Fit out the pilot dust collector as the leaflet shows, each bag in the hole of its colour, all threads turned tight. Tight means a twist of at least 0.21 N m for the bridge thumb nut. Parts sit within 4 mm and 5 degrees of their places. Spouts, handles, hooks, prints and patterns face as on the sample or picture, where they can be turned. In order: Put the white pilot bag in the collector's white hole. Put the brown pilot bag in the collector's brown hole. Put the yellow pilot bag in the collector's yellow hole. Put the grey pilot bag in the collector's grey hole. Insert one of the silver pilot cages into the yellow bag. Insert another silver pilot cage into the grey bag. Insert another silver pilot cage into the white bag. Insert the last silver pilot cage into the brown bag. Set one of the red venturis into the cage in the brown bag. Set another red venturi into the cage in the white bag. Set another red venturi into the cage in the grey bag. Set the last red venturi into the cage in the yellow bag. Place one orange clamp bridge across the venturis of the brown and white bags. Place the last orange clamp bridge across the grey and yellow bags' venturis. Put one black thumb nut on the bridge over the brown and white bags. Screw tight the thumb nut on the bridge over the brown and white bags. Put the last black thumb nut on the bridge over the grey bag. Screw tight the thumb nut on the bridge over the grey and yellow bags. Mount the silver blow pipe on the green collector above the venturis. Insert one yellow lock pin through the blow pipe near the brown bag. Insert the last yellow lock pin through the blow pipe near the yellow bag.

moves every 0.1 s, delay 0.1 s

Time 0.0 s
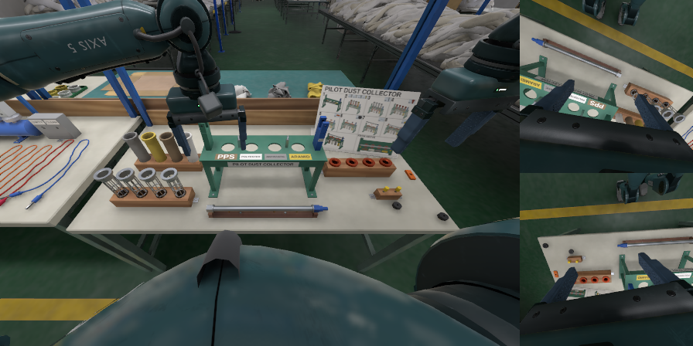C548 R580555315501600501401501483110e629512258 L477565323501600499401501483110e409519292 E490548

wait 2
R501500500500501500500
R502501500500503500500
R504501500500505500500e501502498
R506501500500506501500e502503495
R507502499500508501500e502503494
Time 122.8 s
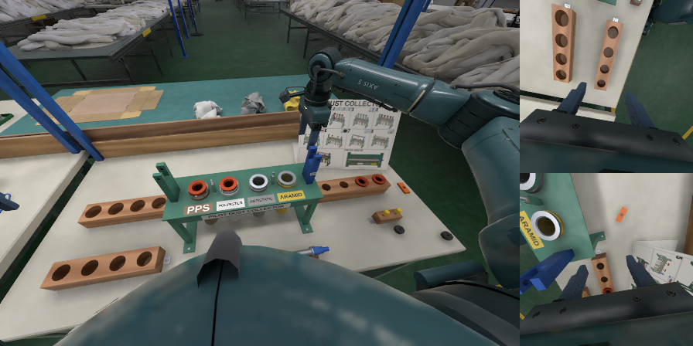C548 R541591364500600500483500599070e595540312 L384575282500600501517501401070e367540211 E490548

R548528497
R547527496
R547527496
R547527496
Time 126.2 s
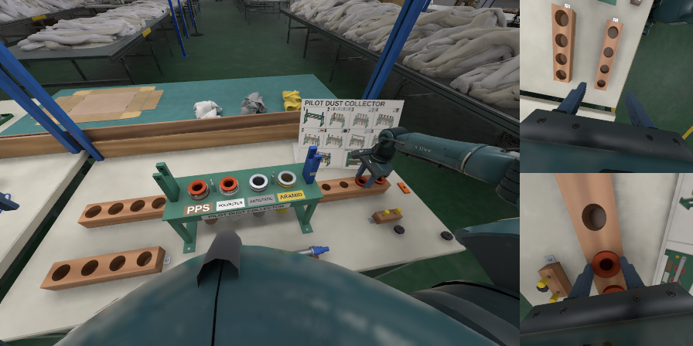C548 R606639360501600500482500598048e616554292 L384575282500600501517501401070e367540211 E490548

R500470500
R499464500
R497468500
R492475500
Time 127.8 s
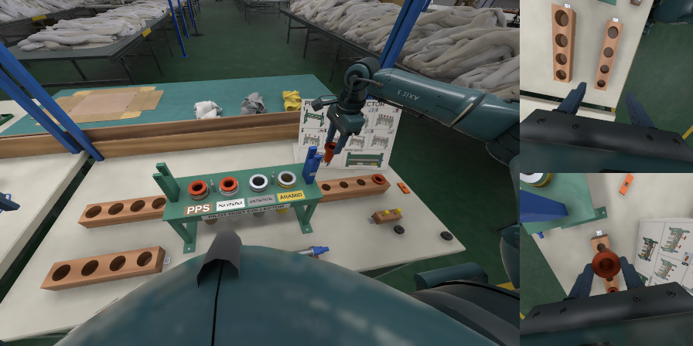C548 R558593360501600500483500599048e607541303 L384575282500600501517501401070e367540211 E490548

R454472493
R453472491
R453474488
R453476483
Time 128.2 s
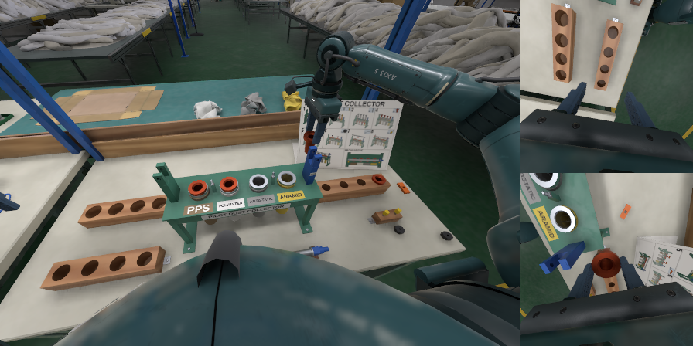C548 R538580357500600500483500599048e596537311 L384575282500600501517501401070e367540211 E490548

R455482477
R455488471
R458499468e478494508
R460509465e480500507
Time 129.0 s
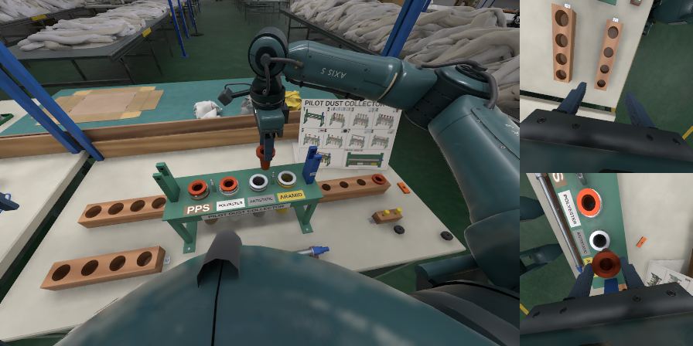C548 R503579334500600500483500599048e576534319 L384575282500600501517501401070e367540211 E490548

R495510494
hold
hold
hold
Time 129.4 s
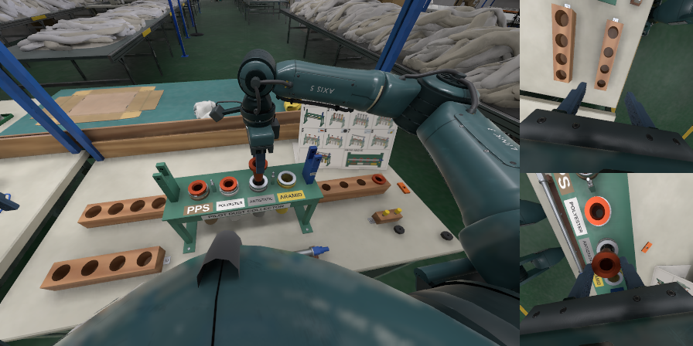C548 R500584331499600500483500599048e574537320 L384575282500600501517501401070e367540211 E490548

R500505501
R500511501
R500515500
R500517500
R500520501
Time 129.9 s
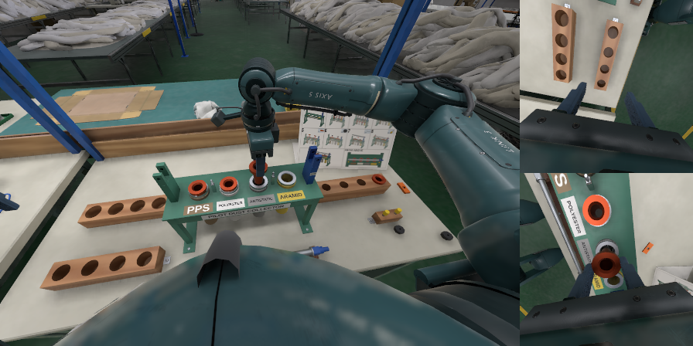C548 R500588331500600500483500599048e574539320 L384575282500600501517501401070e367540211 E490548

R501523500
R500521500
R500518500
R500514500
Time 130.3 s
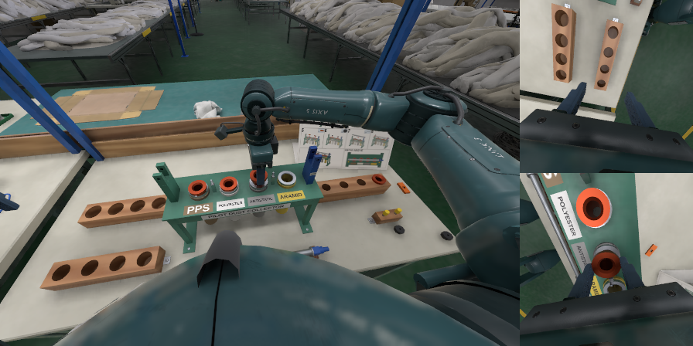C548 R500596331500600500483500599048e575543320 L384575282500600501517501401070e367540211 E490548

R500512500
R500506500
R500501500500501500500
hold
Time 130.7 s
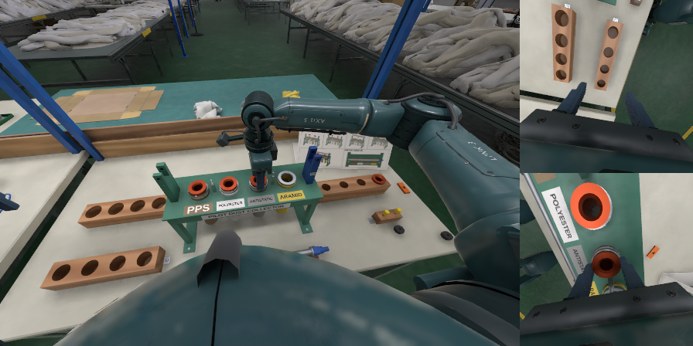C548 R500601331499600500483500598048e574545320 L384575282500600501517501401070e367540211 E490548

hold
R500500500
hold
hold
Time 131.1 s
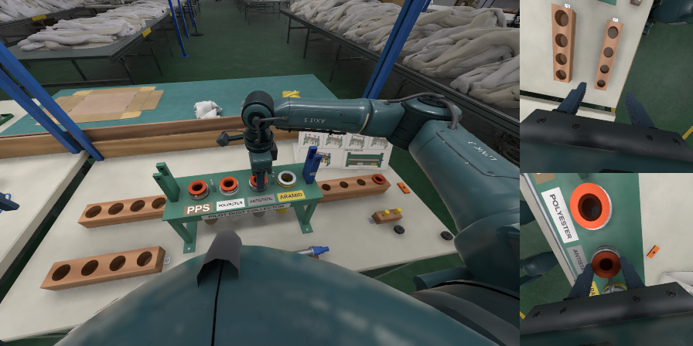C548 R500601331499600500484500599048e575545320 L384575282500600501517501401070e367540211 E490548

hold
R500500500500500500516
hold
hold
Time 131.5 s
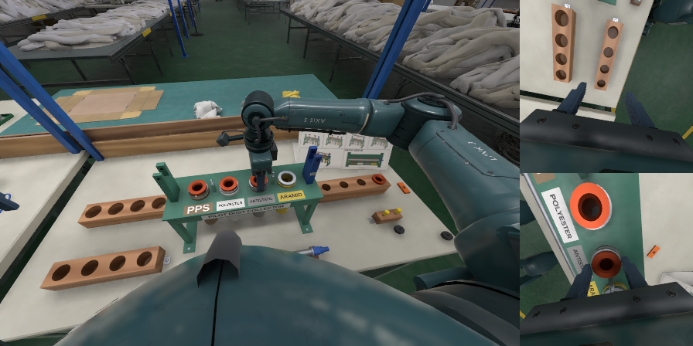C548 R500601331499600500484500599058e575545319 L384575282500600501517501401070e367540211 E490548

hold
R500499500500500500506
R500493500
R501485500
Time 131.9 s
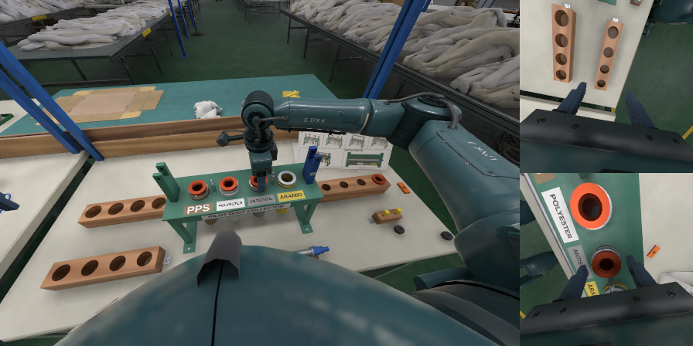C548 R500600331499600500484500599070e575545319 L384575282500600501517501401070e367540211 E490548

R507479501
R515475503
R527471505
R537468506
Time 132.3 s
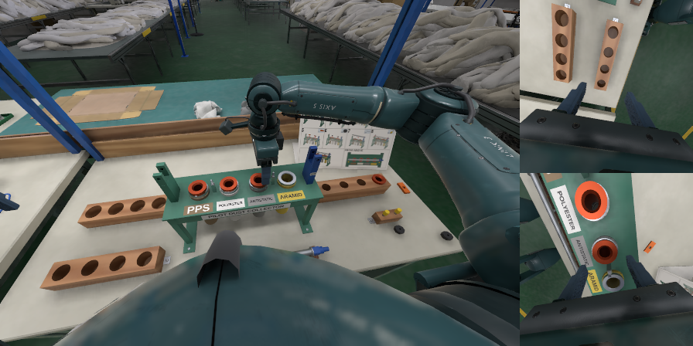C548 R504591332499600500484500599070e577542319 L384575282500600501517501401070e367540211 E490548

R543468507
R546470507
R549475508
R551480509
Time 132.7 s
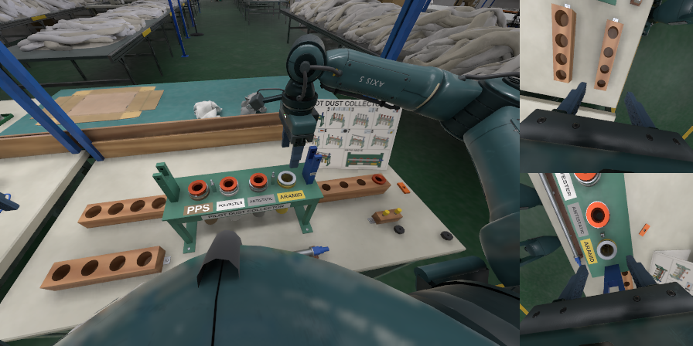C548 R523578335499600500484500599070e592536314 L384575282500600501517501401070e367540211 E490548

R553489510
R554498511
R553509512
R552516513
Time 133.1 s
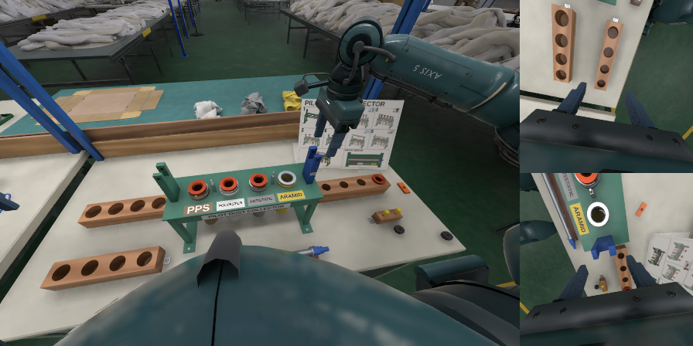C548 R545574339499600500484500599070e607535303 L384575282500600501517501401070e367540211 E490548

R550522513e524506474
R548525513e521504476
R546527513
R546529514
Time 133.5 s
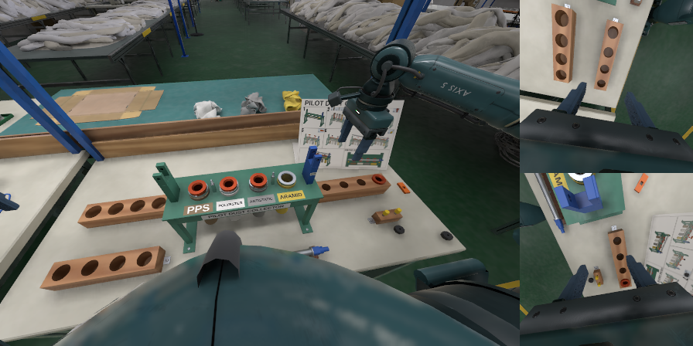C548 R567584345500600500484500599070e618538292 L384575282500600501517501401070e367540211 E490548

R545530514
R545531515
R544531515
R543531515501500500500
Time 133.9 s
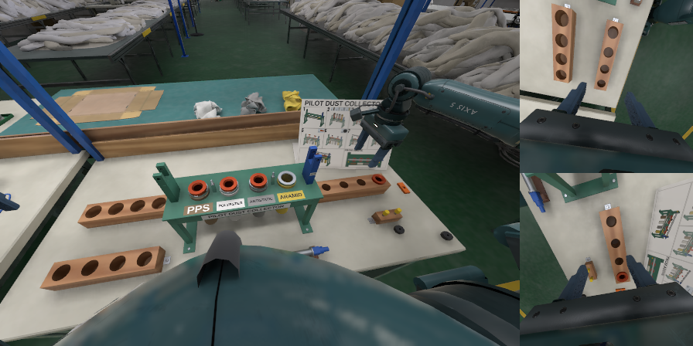C548 R586597351501600500484500599070e622541286 L384575282500600501517501401070e367540211 E490548

R543532514
R542532514
R542533515
R542533515
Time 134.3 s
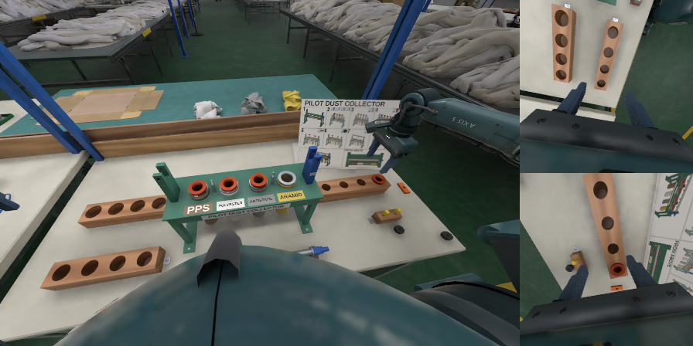C548 R605611356501600500483500599070e623544284 L384575282500600501517501401070e367540211 E490548

R540533514
R536532514
R528527511
R518520507
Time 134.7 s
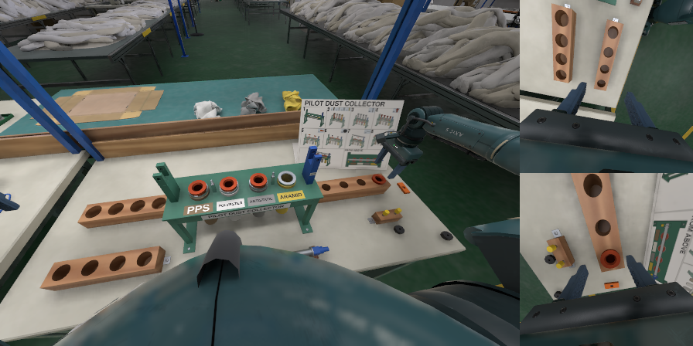C548 R621625362501600499483501599070e619549289 L384575282500600501517501401070e367540211 E490548

R509511504
hold
hold
R499500500
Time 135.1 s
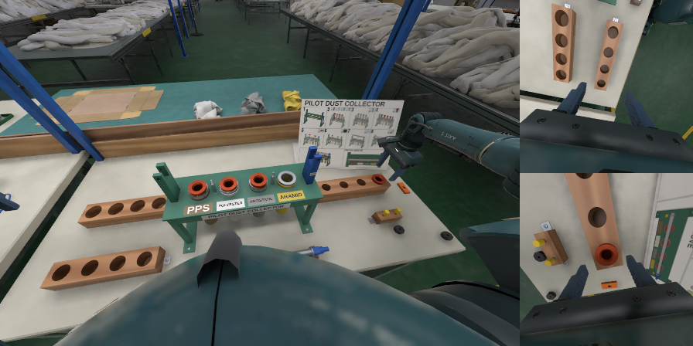C548 R625629363501600500483500599070e617552292 L384575282500600501517501401070e367540211 E490548

hold
R500506500
R500512500
R499518500
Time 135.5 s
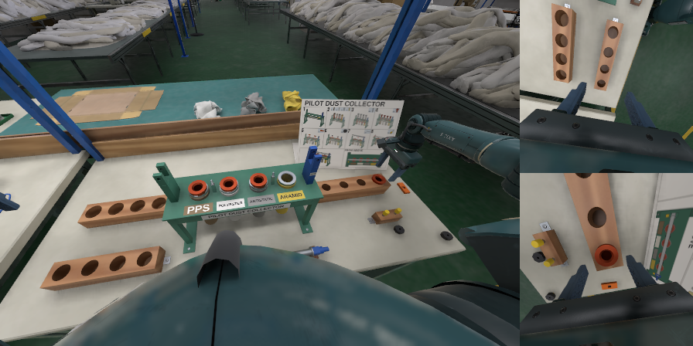C548 R625630363501600500483500599070e617552292 L384575282500600501517501401070e367540211 E490548

R499520500
R499519500
R500516500
R500509500
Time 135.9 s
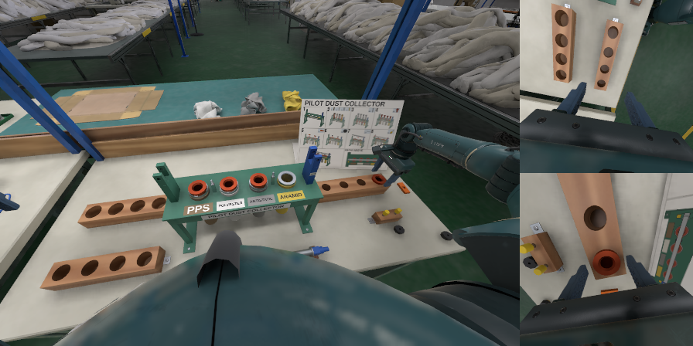C548 R624638363501600500483500599070e614556293 L384575282500600501517501401070e367540211 E490548

R500503500
hold
R500500500500500500473
hold
hold
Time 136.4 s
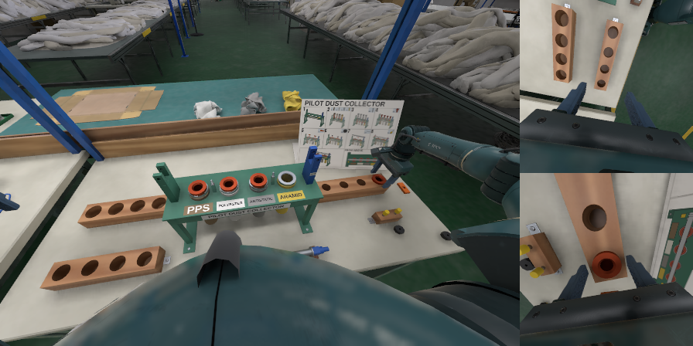C548 R625640363501600500483500599066e613557294 L384575282500600501517501401070e367540211 E490548

hold
hold
hold
R500497500500500500494
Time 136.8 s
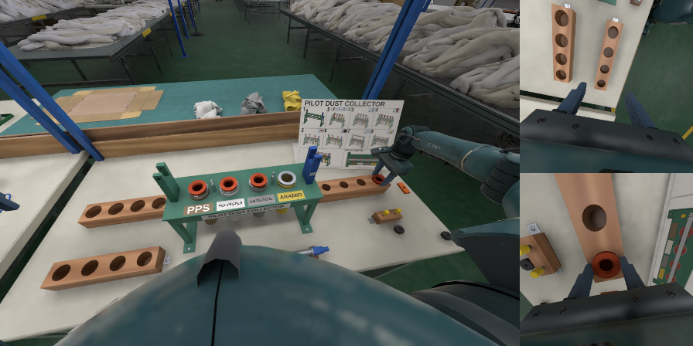C548 R625640363501600500483500599048e613557294 L384575282500600501517501401070e367540211 E490548

R500489500
R500477501e507486496
R500465500
R498458499
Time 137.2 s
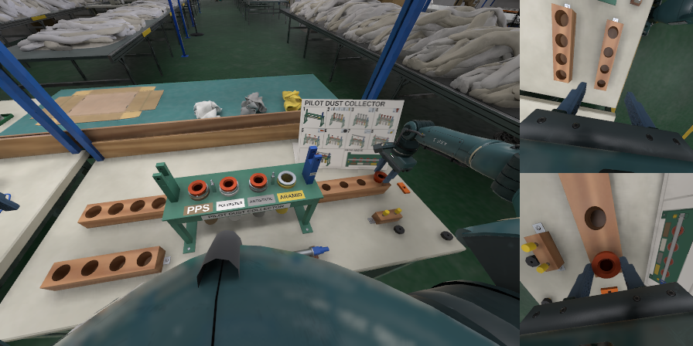C548 R625633363501600500483500599048e615554293 L384575282500600501517501401070e367540211 E490548

R493457497
R485458495
R475459493
R468460491
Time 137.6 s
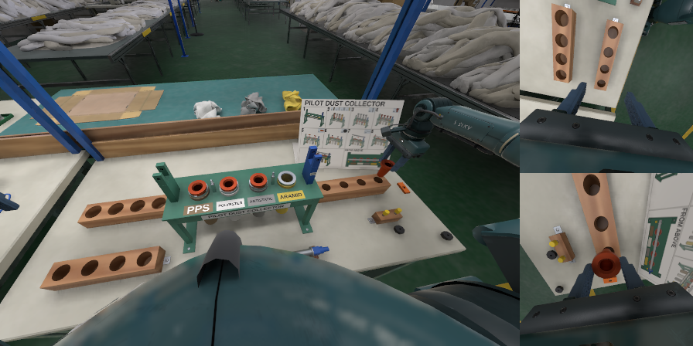C548 R620615362501600500483500599048e620547289 L384575282500600501517501401070e367540211 E490548

R463461489
R461464488
R460466488
R459466488
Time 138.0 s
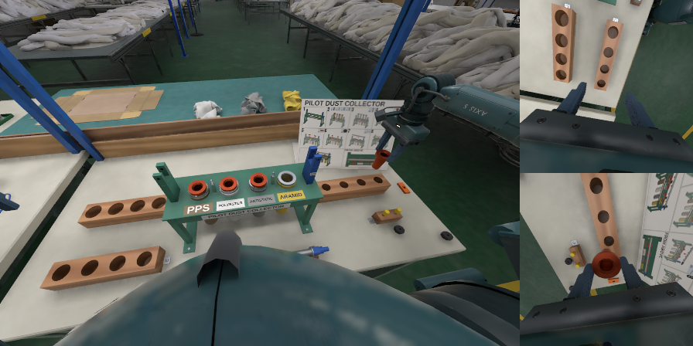C548 R604599358501600501484500599048e623542285 L384575282500600501517501401070e367540211 E490548

R459467488
R458468487
R458468487e494490509 Le500500501
R458468488
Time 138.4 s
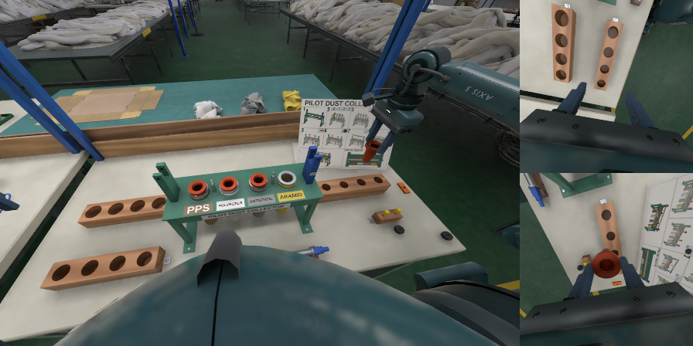C548 R587585352501600501484499599048e622539286 L384575282500600501517501401070e367540211 E490548

R458468488
R459468487
R458467487500499500500
R458468488
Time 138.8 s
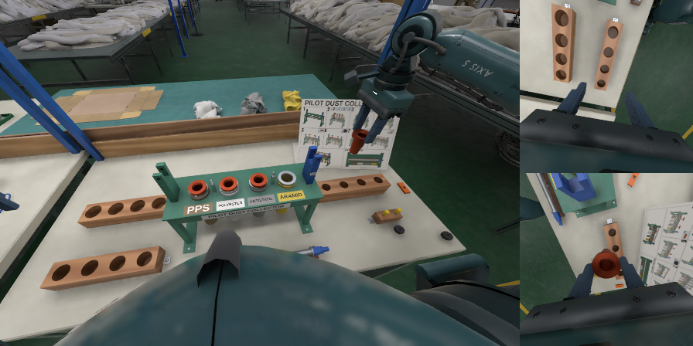C548 R569571347500600501484499599048e618535292 L384575282500600501517501401070e367540211 E490548

R457470488e480483520
R455473487e479473517
R453480486e477471516
R451490486e474480518
